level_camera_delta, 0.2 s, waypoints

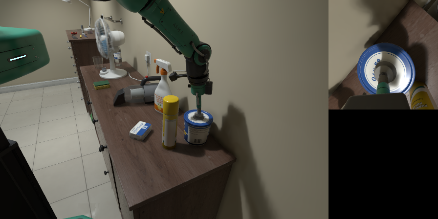R 148 396 593, 17 98 15, -28 19 -94, 0. Camera 497, 1 52 86, 100 -2 0

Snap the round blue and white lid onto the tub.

R498500498500500499540
